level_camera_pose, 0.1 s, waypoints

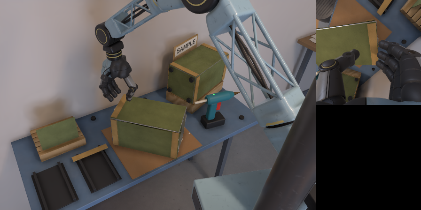R -133 751 930, 9 99 -6, -90 11 43, 45, tips 0 -35 176, 30 33 178, 0 33 178, -30 34 178. Base. Camera 986, 2 65 76, 100 -3 0
R467688483509599494410511543045t500500500i500500500m500500500r500500500 B500500500

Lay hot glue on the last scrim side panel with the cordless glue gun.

R484667479492599491431501572068t500488500i500511500m500511500r500511500 B499500501
